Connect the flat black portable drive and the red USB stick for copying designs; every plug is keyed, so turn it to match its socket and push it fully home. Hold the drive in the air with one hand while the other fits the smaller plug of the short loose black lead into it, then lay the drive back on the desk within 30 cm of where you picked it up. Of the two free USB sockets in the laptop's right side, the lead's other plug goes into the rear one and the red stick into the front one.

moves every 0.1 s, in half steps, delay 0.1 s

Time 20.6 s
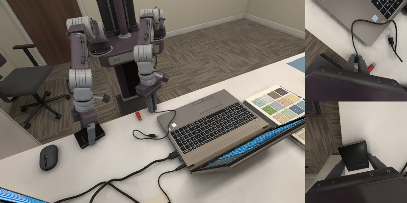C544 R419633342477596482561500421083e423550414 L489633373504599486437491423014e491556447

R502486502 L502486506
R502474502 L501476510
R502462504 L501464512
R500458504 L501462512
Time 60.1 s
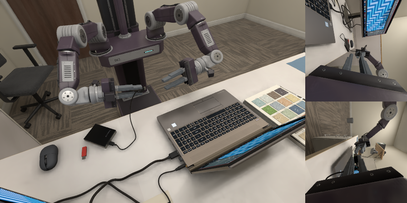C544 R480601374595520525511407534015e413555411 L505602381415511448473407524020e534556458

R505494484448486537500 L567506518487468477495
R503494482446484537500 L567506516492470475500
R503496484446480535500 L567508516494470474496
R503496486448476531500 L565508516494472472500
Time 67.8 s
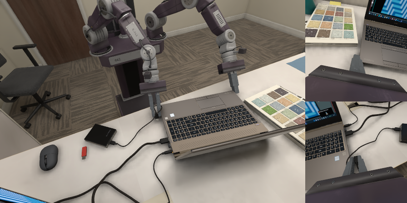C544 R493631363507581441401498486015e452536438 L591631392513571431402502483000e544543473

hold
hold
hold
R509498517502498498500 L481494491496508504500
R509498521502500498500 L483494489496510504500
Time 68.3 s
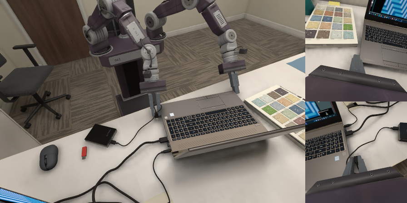C544 R493631363506580441401499487015e452536439 L591631391513571431401502484000e544543473

R508498525502502496500 L483494487498512502500
R506498528502504496500 L483494487498514502500
R506498532502506496500 L483494485498514502500
R506498534502506498500 L483494485498514504500
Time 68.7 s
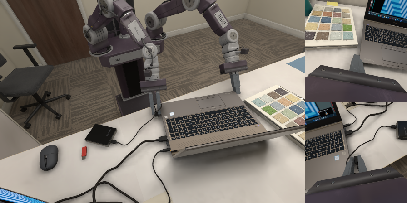C544 R493631366504580441400499491015e453535440 L592631390510571431401502488000e545545473

R506498532502506498500 L483494485498516504500
R508498531502506496500 L483494485498516502500
R508498529502506496500 L483494485496514502500
R508498529502506496500 L483494487496514504500
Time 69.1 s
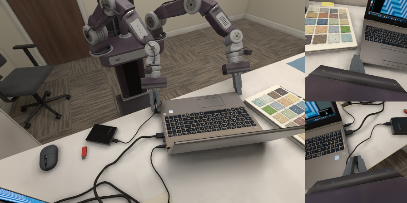C544 R492631370500580441400498497015e454534443 L593631388505572430400502494000e547549472

R508498531502506496500 L483494485498514504500
R510498535502506496500 L483494485498514502500
R508498533502506496500 L481494483498514502500
R508498531502504498500 L481494485498514504500
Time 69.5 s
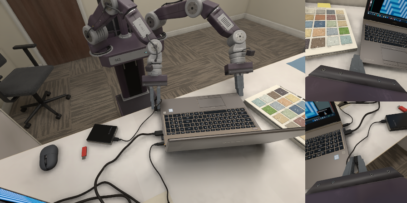C544 R492631373497580441400499503015e456534445 L593631387502571430400502499000e549553471

R509498523500502498500 L479494489498512504500
R509498519500502496500 L478494493498510502500
hold
L478494495
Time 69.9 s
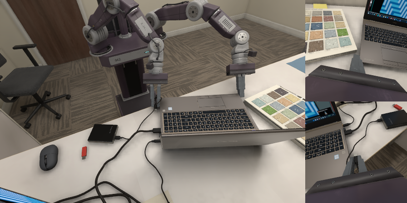C544 R492631377494580440400498508015e457534446 L594631385498571430400502504000e550556471

hold
hold
R509498513
R509498517502498496500 L478494495498508504500
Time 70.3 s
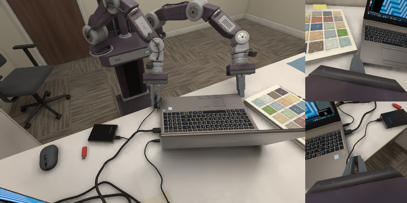C544 R492631377494580441400499508015e457534446 L594631385498571430400502505000e550557471

R511498521502500498500
R509498521502500498500 L480494497498508504500
R505498518 L482494497498508504500
R499498518 L484494497
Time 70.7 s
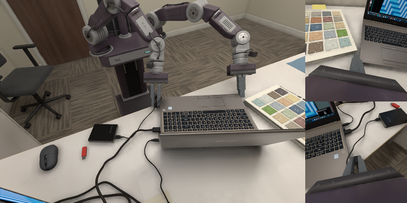C544 R492631379493580441401498510015e457534447 L594631384497571430400502506000e550558471

R493496514 L488494497
R486494507 L494494500500506502500
R482488499 L496494500
R482480493502498500500 L498494500
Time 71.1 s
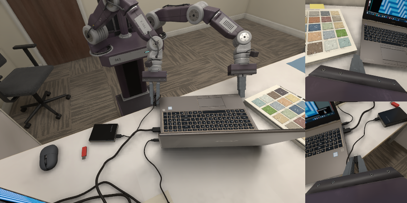C544 R491630381494581441400500509015e456532448 L594631384494571430400501509000e551560471

R485478483508488501500 L498496500
R488482473512474501500
R490486463516464499500
R490490461516458501500
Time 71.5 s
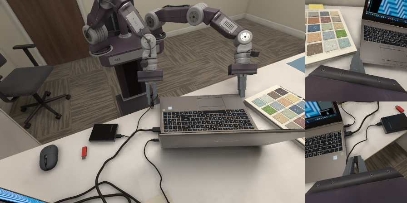C544 R488627377501584446400499496015e451529446 L594631384494571430400501510000e551562470

R492490461514454501500
R492490465512454503500
R492492467508454503500
R494494470506452502500
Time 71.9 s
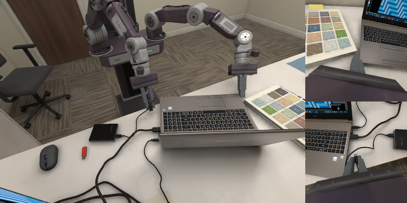C544 R487625369515589458406500465015e444528440 L594631384493571430400500510000e551562471

R494496470502452500500
R494498472500452498500
R494498474496454496500
R493500478492454493500
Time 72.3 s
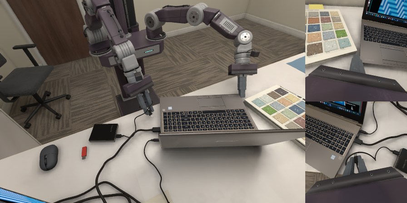C544 R486625362528590467423500436015e439531433 L594631384493571430400500510000e552562471

R493502482491454489500
R493502482491454485500
R495502482491456483500
R495502484489456481500
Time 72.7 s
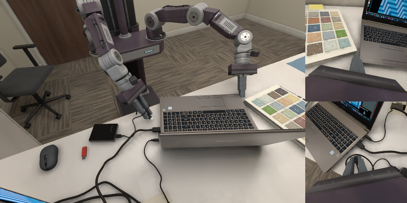C544 R484625358545585473448501415015e433534428 L594631384493571430400500510000e551562471

R497504488491456479500
R497504490491454477500
R499506490495454482500
R499506492497456486500
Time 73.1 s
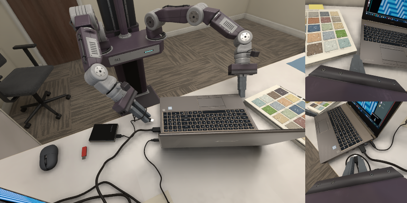C544 R484626355563576486478501403015e427542420 L594631384493571430400500510000e551562471

R504510496499466490500
R508514501498478494500
R512514503
R512510503
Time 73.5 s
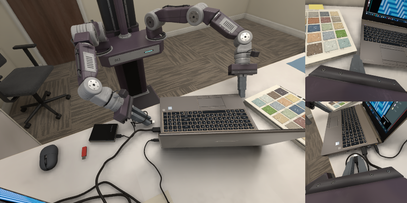C544 R485629354569573500499500400015e425556413 L594631384494571430400501510000e551562471

R508506501500500500500
hold
hold
R498498502
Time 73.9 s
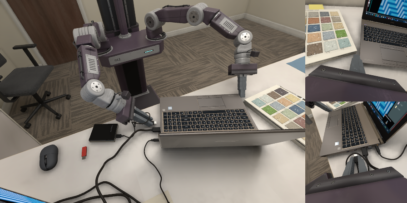C544 R487631354569573500500501400015e426559412 L594631384494571430400500510000e551562471

hold
R502498502500502502500
R508496501500504506500
R512496499499506508500
R516496497499506510500
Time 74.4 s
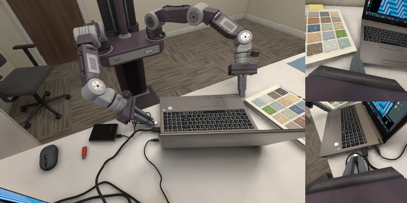C544 R488630354567574499498501400015e427558412 L594631384494571430400501510000e551562471

R516496497499506510500
R512496499
R506496500500502502500
R504498502
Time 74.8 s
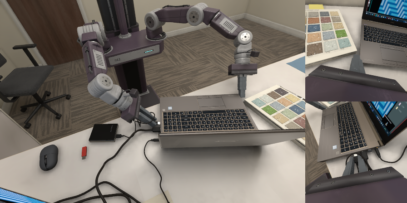C544 R491630353563578497494500400015e430558413 L594631384493571430400500510000e551562471

hold
R502498502
R502496502
R502494504
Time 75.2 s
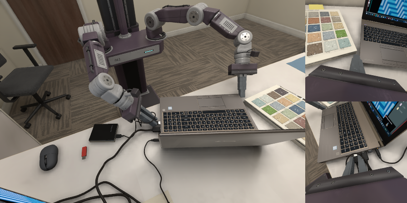C544 R492630353562578497494500400015e431558414 L594631384494571430400501510000e551562471

hold
R502492506
R502492506500498496500
R504494506500496494500
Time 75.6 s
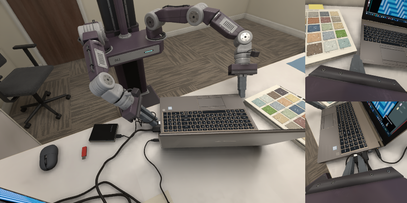C544 R492630353562579496494500400015e431557414 L594631384494571430400500510000e551562471

R504496504501494490500
R504498502501494488500
R506498502501494486500
R506500502499494488500
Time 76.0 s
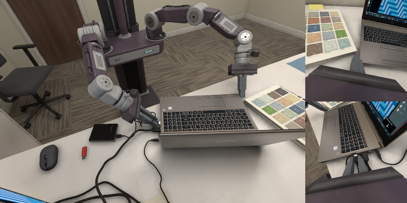C544 R492630353566576498497501400015e430559413 L594631384494571430400501510000e551562471

R506500502499496490500 L498498502
hold
R504498502
hold
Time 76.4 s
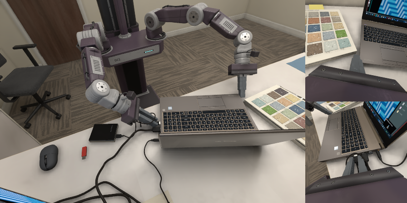C544 R492630353570571500499501400015e429562412 L594631384494571430400501510000e551562471

hold
R506498502
R510498503
R512498503
R514498503
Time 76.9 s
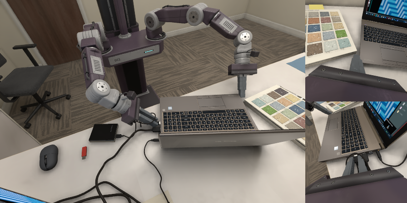C544 R493630353570572500499501400015e429562412 L594631384494571430400501509000e551562471

R516498503
R518498503
R518498503
R516498503
